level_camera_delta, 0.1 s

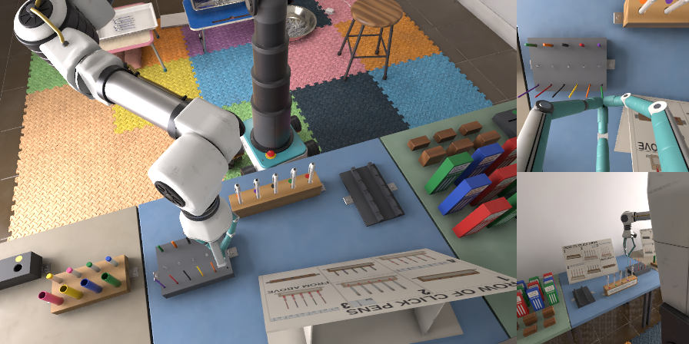R -105 639 221, 0 100 0, 97 -1 -23, 0, tips 0 -6 199, 6 3 199, -6 4 199. Camera 1556, -4 84 54, 100 4 0

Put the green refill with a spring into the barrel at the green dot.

R488485523500500500499t500502499i497498499m503498499
